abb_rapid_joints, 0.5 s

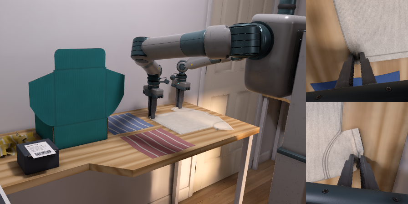R joints 77 22 -101 61 -94 70 -43, 733 -183 15, 1 0 -100, 100 -9 1, 15. L joints 81 18 -110 73 -92 66 -37, 678 97 15, 0 0 -100, -100 8 0, 15. Torso joints 804. Base. Camera -497 1156 547, 71 -65 -27, -66 -75 6
T_ROB_R: MoveAbsJ [76.8,21.7,-100.6,61.4,-94.2,70.2,-43.5], vmax, fine, tool0;
T_ROB_R: g_MoveTo 15.3;
T_ROB_L: MoveAbsJ [81.2,17.5,-110.1,73.3,-92.2,65.7,-36.9], vmax, fine, tool0;
T_ROB_L: g_MoveTo 15.0;
Set_torso [804.4];
Set_base [0.0,0.0,0.0];

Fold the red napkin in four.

T_ROB_R: MoveAbsJ [76.7,22.1,-100.7,62.4,-94.1,70.3,-42.9], vmax, fine, tool0;
T_ROB_R: g_MoveTo 6.6;
T_ROB_L: MoveAbsJ [81.2,18.0,-110.3,74.6,-92.6,65.5,-35.9], vmax, fine, tool0;
T_ROB_L: g_MoveTo 6.0;
Set_base [0.0,0.1,0.0];
